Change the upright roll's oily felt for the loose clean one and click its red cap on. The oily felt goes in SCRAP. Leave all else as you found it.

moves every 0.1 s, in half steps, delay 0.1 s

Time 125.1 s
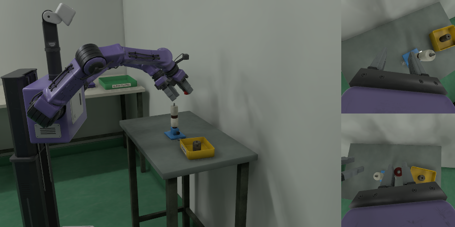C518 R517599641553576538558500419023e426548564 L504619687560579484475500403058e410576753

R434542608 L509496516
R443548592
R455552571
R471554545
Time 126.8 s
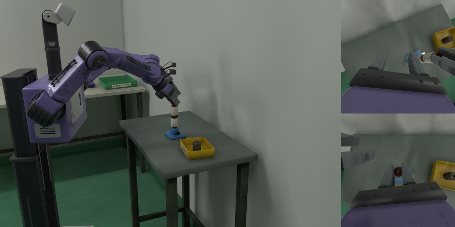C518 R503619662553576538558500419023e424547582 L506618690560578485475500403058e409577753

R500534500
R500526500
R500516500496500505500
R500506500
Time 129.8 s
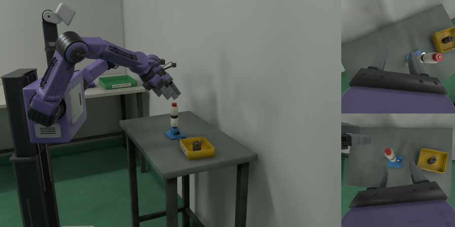C518 R490604642550579536558500419060e411536561 L506618690560579485475500403058e409577753

hold
hold
hold
hold
hold
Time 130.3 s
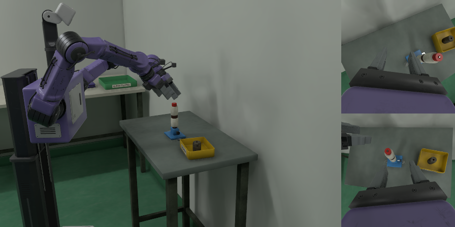C518 R490604642550579536558500419060e411536561 L506618690560579485475500403058e409577753

hold
hold
hold
hold
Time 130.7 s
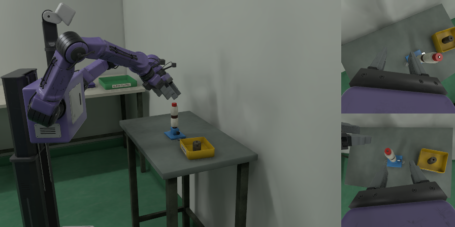C518 R490604642550579536558500419060e411536561 L506618690560579485475500403058e409577753

hold
hold
hold
hold
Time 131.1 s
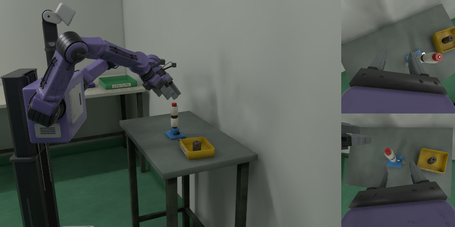C518 R490604642550579536558500419060e411536561 L506618690560579485475500403058e409577753

done
